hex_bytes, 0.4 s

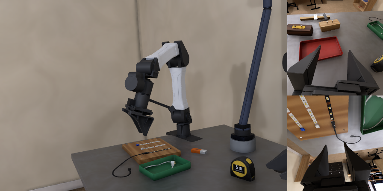R -24 331 1119, -33 93 -13, 38 0 -92, 45. L 311 326 696, -90 44 -5, -1 9 100, 75. Camera 1280, -1 17 99, 100 7 0

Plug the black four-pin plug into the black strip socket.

80780E7F27FB8027F8656800800800800800800000
